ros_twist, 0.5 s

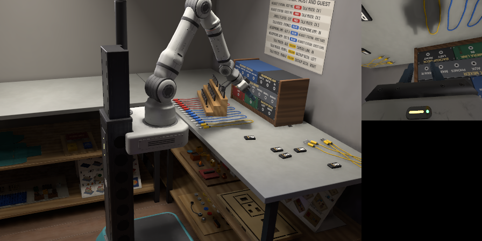R 605 83 166, 66 -13 -74, 18 98 -1, 44. Base. Camera -491 -1542 796, 36 85 -38, 92 -38 3

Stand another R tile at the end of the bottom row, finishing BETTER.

twist: {linear: {x: 0.080, y: -0.248, z: -0.056}, angular: {x: 0.15, y: 0.28, z: 0.06}}
gripper: {position: 0.044}
cmd_vel: {linear: {x: 0.000, y: 0.000}, angular: {z: 0.000}}
